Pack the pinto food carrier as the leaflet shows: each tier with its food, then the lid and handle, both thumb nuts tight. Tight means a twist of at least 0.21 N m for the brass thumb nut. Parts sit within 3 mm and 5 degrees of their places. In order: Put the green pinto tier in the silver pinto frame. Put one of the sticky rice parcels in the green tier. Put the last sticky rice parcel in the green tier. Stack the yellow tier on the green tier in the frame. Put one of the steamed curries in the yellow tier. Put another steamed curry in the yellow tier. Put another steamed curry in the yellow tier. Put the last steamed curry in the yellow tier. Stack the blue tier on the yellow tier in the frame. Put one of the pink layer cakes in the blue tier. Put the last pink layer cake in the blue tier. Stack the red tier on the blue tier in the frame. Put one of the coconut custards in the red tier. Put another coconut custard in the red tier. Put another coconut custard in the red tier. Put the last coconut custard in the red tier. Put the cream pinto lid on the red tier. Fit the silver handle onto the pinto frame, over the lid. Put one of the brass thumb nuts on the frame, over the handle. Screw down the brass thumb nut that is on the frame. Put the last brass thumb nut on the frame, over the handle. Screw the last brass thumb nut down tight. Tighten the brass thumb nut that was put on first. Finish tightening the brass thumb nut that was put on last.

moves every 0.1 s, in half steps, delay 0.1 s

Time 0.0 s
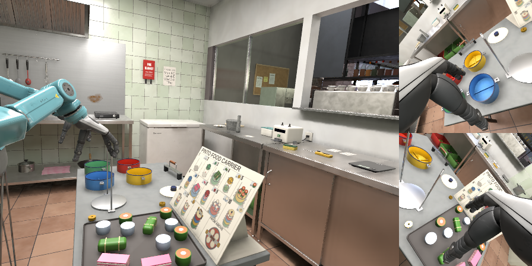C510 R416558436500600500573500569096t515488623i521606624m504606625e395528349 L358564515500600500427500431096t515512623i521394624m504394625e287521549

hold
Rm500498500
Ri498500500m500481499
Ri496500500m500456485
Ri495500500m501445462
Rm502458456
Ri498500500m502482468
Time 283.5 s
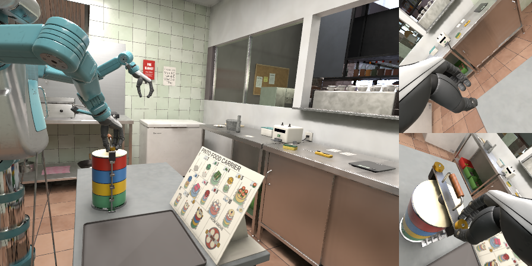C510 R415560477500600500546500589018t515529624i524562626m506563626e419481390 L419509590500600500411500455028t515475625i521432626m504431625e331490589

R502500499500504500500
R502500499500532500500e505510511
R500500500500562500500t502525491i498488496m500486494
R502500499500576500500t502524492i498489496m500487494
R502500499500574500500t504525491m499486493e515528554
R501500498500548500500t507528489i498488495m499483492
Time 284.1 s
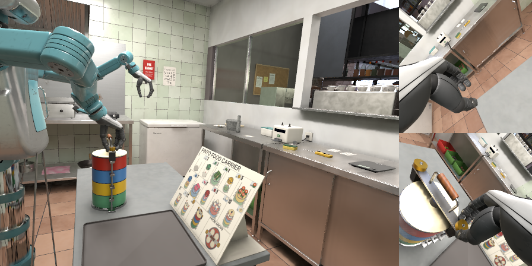C510 R414560477500600500574500567018t511529624i524561625m507564626e420486395 L419509590500600500411500455028t515475625i521432626m504431625e331490589

Rt511531488i497487495m499482492
Rt513532487i497487495m499481491
hold
Rt514531487
hold
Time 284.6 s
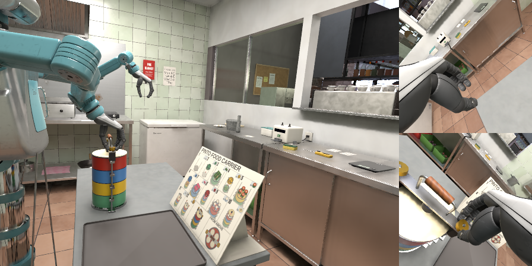C510 R414560477500600501586500550016t508531623i525560625m505563626e421488400 L419509590500600500411500455028t515475625i521432626m504431625e331490589

hold
R500500500500500500500t515531487i496486494
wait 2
Rt516531487
Rt510520494i498491497m500488495
Rt501504499i500498499m500498499
Rt499500500i500501500m500501500
Rt499499500i499502500m500501500
Rt500499500i499502500m500501500
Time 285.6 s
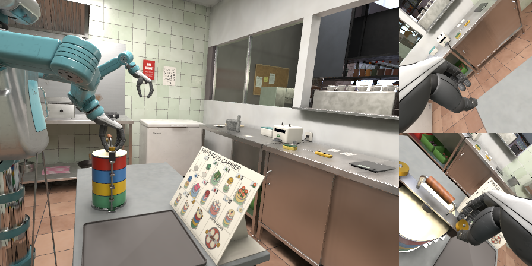C510 R414560477500600501586500551020t509529624i525561625m505565626e421488400 L419509590500600500411500455028t515475625i521432626m504431625e331490589

Rt500498500i500502500m500502500
Rt503493500i500507500m500507500
Rt505492500i500509500m501506499
Rt505495500i499507500
R500500500t503499500i499503500
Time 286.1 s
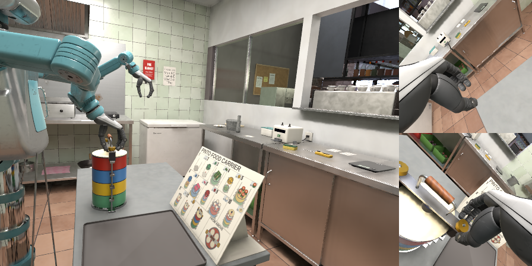C510 R414560477500600501586500550032t511523624i525569625m505571626e421488400 L419509590500600500411500455028t515475625i521432626m504431625e331490589

R500500500500492500500t502501500i499500500m501500500
R501500498500468500500
R503500497500456500500
R503498497500470500500
hold
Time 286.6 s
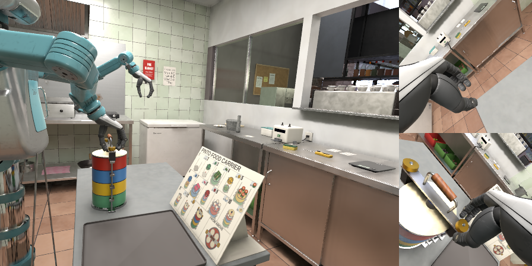C510 R415560476500600500576500566035t515522624i524571625m507572625e420486395 L419509590500600500411500455028t515475625i521432626m504431625e331490589

hold
hold
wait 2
Rt500502500i500498500m500497500
Rt500504500i500496500m500495500
Ri500496500m500495500
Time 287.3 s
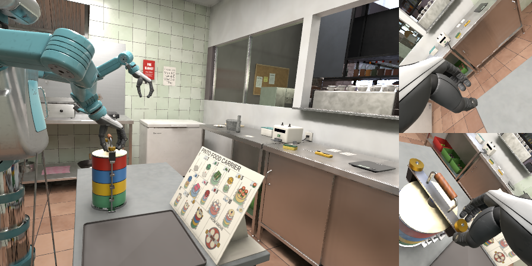C510 R415560476499600500573500569032t515523624i524570625m507570625e420485394 L419509590500600500411500455028t515475625i521432626m504431625e331490589

Rt500504500i500496500m500495500
Rt500503500i500496500m500495500
Rt500503500i500496500m500495500
Rt500503500i500496500m500500499
Rt501504499i500498499m500497498
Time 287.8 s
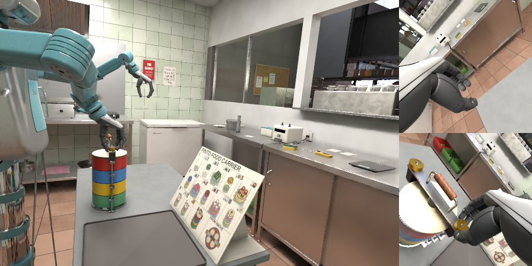C510 R415560476499600500573500569022t515527624i524564626m507565625e420485394 L419509590500600500411500455028t515475625i521432626m504431625e331490589

Rt502516495i499493497m499491496
Rt502522493i498490497m499488496
hold
Ri498490497
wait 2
R500500500500506500500
R498500501500534500500e509508531
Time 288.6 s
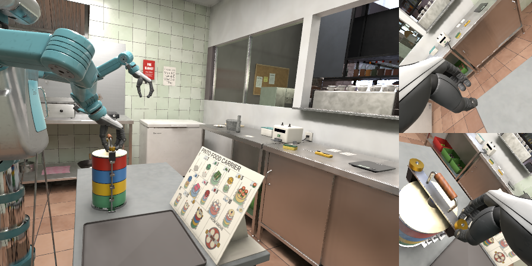C510 R415560476499600500574500568019t515529624i524563625m506562625e420486394 L419509590500600500411500455028t515475625i521432626m504431625e331490589

R500500500500562500500
R500500500500576500500t504522493i498489497m500489496
R500500500498574501500t506525491i498488496m500488495e509528572
R500500500498548499500t509528490i498487496m500486494
Rt511529489m499484493
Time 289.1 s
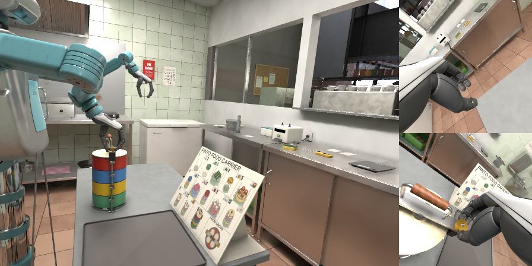C510 R415560476500600500598500519017t507530623i524561624m507563625e422491409 L419509590500600500411500455028t515475625i521432626m504431625e331490589

Rt514529489
R498500501500502500500
hold
R500500500t515529488i497488495m499484492
hold
Rt517529488
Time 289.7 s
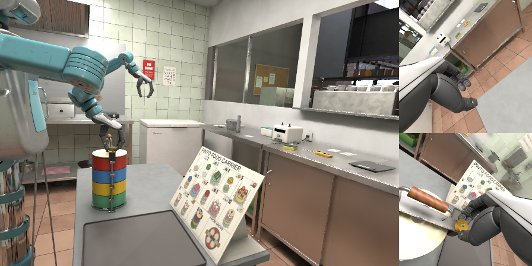C510 R415560476500600500598500518016t507531623i524562625m507563625e422492409 L419509590500600500411500455028t515475625i521432626m504431625e331490589

Rt513522493i498490497m499487495
Rt504508498i499496499m499496498
Rt499500500i500501500m500501500
Rt500499500m500501500
Rt501498500i500502500m500501500
Rt501498500i500502500m500502500
Rt502495500i500506500m500506500
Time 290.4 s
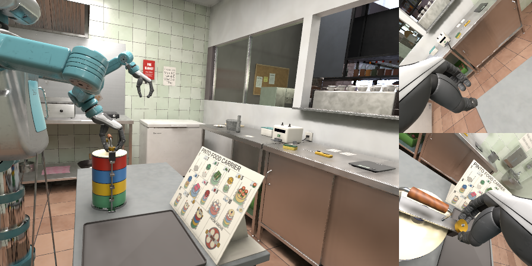C510 R415560476500600500598500518021t506528623i524564625m507565626e422492410 L419509590500600500411500455028t515475625i521432626m504431625e331490589

Rt505493500i500508500m500507499
Rt506495501i500506501m499505500
Rt505498501i500502501m499502500
R500500500500494500500t504500501
R500500500500458500500
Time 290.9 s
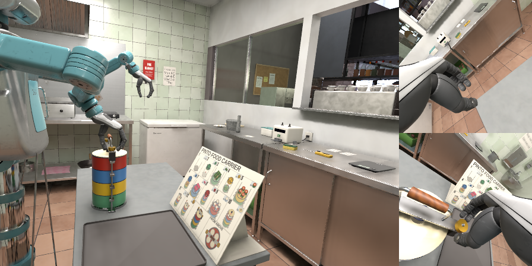C510 R415560476500600500598500517035t513522624i524572626m506572625e422492410 L419509590500600500411500455028t515475625i521432626m504431625e331490589

R500500500500420500500e491466424
R499500498500402500500
R499498498500404500500
R502498499502438499500
hold
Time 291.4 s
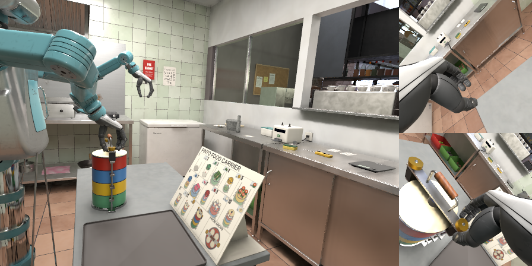C510 R414560476500600499568501573034t515522624i524571626m506572625e420485394 L419509590500600500411500455028t515475625i521432626m504431625e331490589

hold
hold
R500500500501500502500
Rt500503500i500496500m500497500
R500500500500498500500t500506500i500493500m500495500
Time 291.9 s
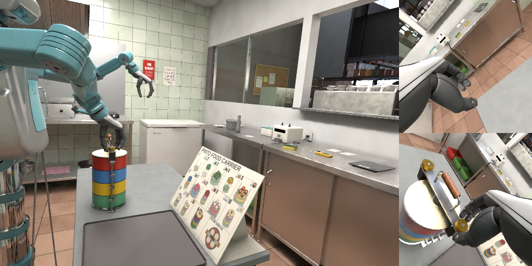C510 R415560476500600500561500580034t515522624i524571626m506572625e419484391 L419509590500600500411500455028t515475625i521432626m504431625e331490589

Rm500495500
Rt500505500m500495500
Rt500500499i500499499m500495500
Rt500499500m500495500
Rm500497500
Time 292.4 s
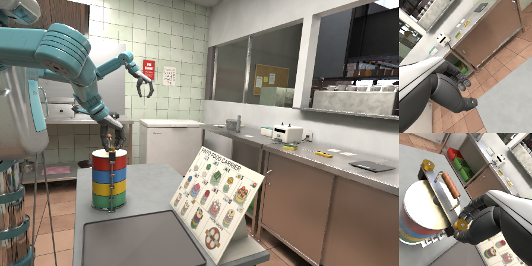C510 R415560476500600500560500580024t515527625i524567626m506565626e419484391 L419509590500600500411500455028t515475625i521432626m504431625e331490589

Rt501512497i499491498m500495497
Rt502525493i498486497m500490495
Rt503533488i498483495m499485493
Rt502524492i498489496m499488495
Rt502521493i498490497m499489496
hold
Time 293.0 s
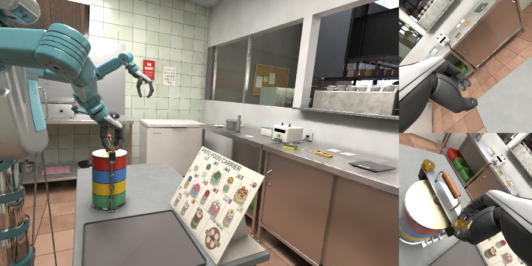C510 R415560476500600500560500580019t515529624i524563625m506563625e419484391 L419509590500600500411500455028t515475625i521432626m504431625e331490589

hold
R500500500500506500500e502498508
R500500500500532500500e508506521
R500500500500562500500
R501500502500576500500
R502500499500574500500e514526565
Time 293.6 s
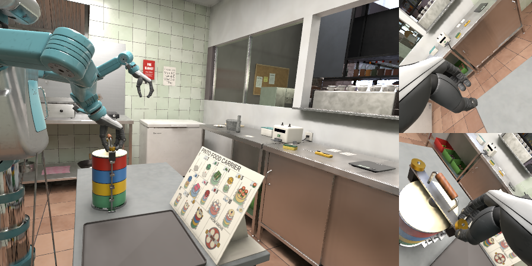C510 R414560476499600501581500559018t511530624i524562625m505563625e421488399 L419509590500600500411500455028t515475625i521432626m504431625e331490589

R504500499498548501500t509523492i497489496m500488494
Rt511526490i497487495m500487494
R500500500499504498500t512529488i497485494m500487494
hold
R500498500500500500500t513529488
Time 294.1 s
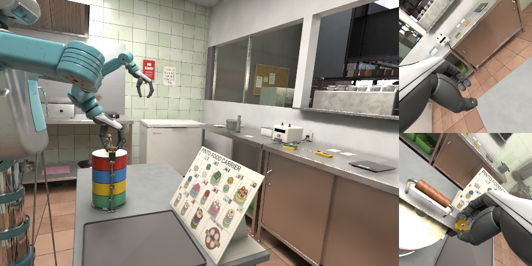C510 R415560476500600500594500534016t509531623i524562625m506562625e422490405 L419509590500600500411500455028t515475625i521432626m504431625e331490589

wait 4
R499498504t514529488i497484494
hold
hold
Rt515529488
hold
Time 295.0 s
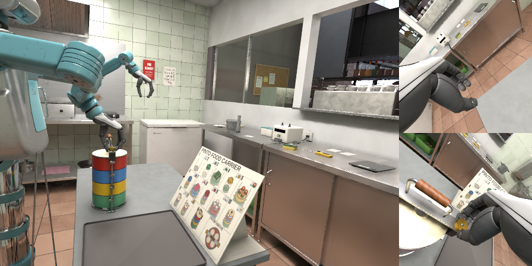C510 R415560476500600500594500534017t510531623i524562625m506562625e422490405 L419509590500600500411500455028t515475625i521432626m504431625e331490589

R500500500500500500500
Rt516530487i497484493
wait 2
Rt513525490i497485494m499489495
Rt506511497i499494498m500495498
Rt500499500i500500501m500501500
Rt500499500i500501500
R499500502t501499500i500502500m500502500
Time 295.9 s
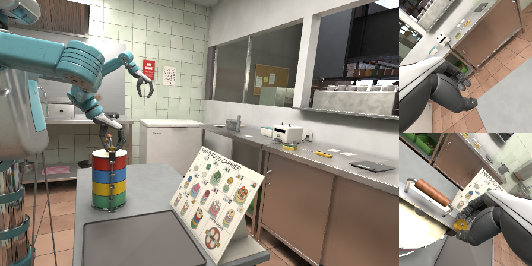C510 R415560476500600500594500535020t510529624i524564626m506563625e422490404 L419509590500600500411500455028t515475625i521432626m504431625e331490589

Rt501499500i500502500m500502500
Rt501496500i500505500m500505500
Rt503493500i500506500m500507500
Rt504494500
Rt503497500
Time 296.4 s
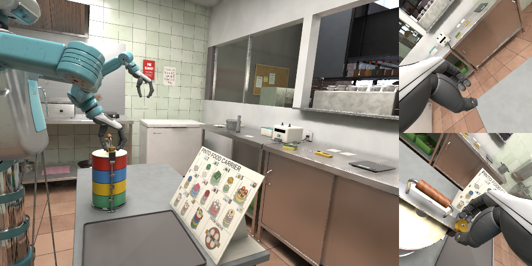C510 R415560476500600500594500534032t512523624i524569625m506570625e422490405 L419509590500600500411500455028t515475625i521432626m504431625e331490589

R500500500500498500500
R500500500500468500500t501501500
R501498502500428500500
R500498500500404500500e483458424
R500498500500400500500
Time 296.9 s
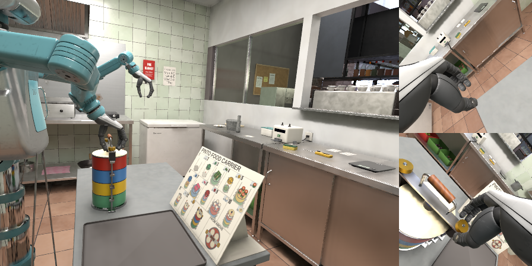C510 R415560477500600500577500564034t515522624i524571625m506572625e421488398 L419509590500600500411500455028t515475625i521432626m504431625e331490589

R500498500502430499500
R502498501502470501500
hold
R500498500500500500500
hold
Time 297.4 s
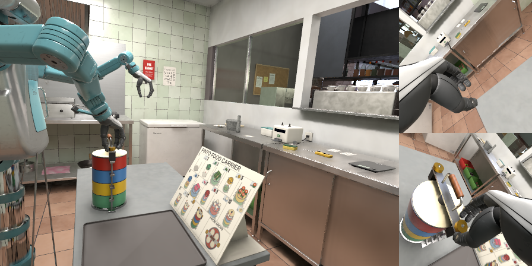C510 R415559477500600500545500589034t515522624i524571625m506572625e419481390 L419509590500600500411500455028t515475625i521432626m504431625e331490589

R500500500
hold
hold
hold
R499502498
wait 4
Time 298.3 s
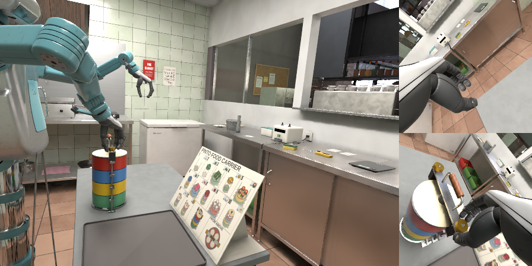C510 R415560476500600500546500589034t515522624i524571625m506572625e418481389 L419509590500600500411500455028t515475625i521432626m504431625e331490589

hold
hold
hold
hold
hold
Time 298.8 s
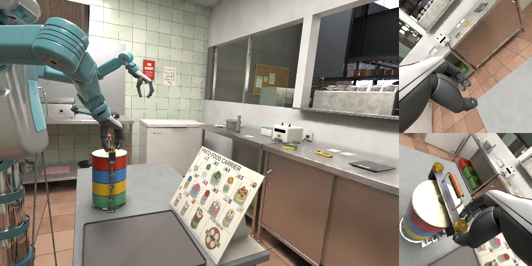C510 R415560476500600500546500589034t515522624i524571625m506572625e418481389 L419509590500600500411500455028t515475625i521432626m504431625e331490589

hold
hold
hold
Rt500501500i500497500m500498500
Rt500504500i500495500m500496500
Rm500496500
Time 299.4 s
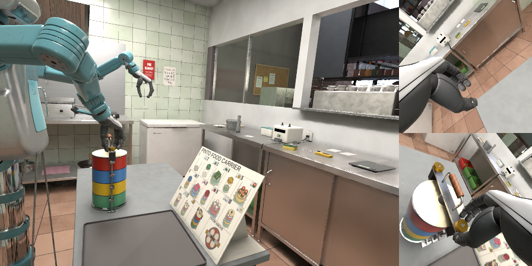C510 R415560476500600500546500589034t515522624i524570625m506571625e418481389 L419509590500600500411500455028t515475625i521432626m504431625e331490589

Rt500503501i500495500m500496500
Rt500503501i500495500m500496500
Rt500503500i500495500m500496500
Rt500501500i500495500m500496500
Ri499500500m500495500
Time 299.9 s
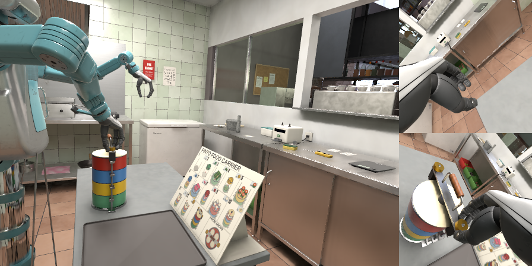C510 R415560476500600500546500589023t515526625i524563626m506565625e418481389 L419509590500600500411500455028t515475625i521432626m504431625e331490589

Rt501508498i499496499m500498499
Rt502520494i498491497m499493497
Rt503530490i498486495m499489495
Rt503528490m499488495
Rt503528490i497485495m500487495
Ri497485494m500487494
Rt502529489i497484494
Rm499487494
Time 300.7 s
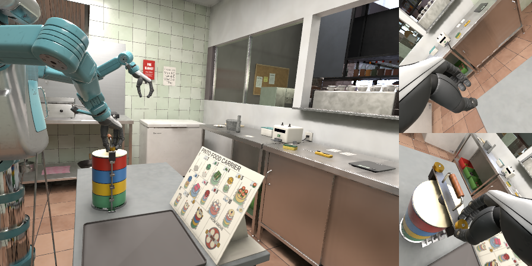C510 R414560477500600500546500589018t516529624i524561625m506563625e418481389 L419509590500600500411500455028t515475625i521432626m504431625e331490589

R500500500500506500500t502530488
R500500500500532500500t502531487i497484494m499486493
R500500500500560500500e510526528
R502500499500576500500
R504500499500574500500
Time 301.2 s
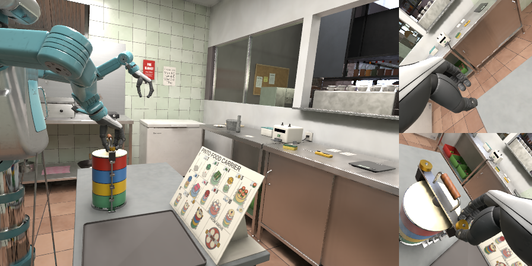C510 R414560477499600500570500572017t511530624i524560625m506565625e419484392 L419509590500600500411500455028t515475625i521432626m504431625e331490589

R503500497500548500500t509530488m499482492
R503500497499520498500
Rt513529489
hold
R505500495498500501500t515529488
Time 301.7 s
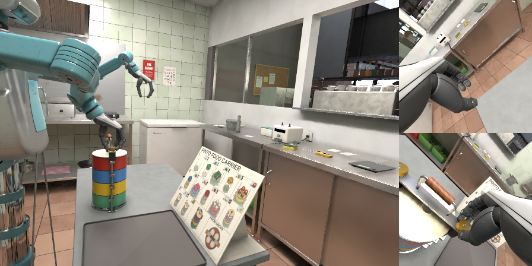C510 R414560477500600501587499549015t507531623i525558625m505564625e421489400 L419509590500600500411500455028t515475625i521432626m504431625e331490589

hold
hold
R500500500500500500500
hold
Rt514530488
R501500498
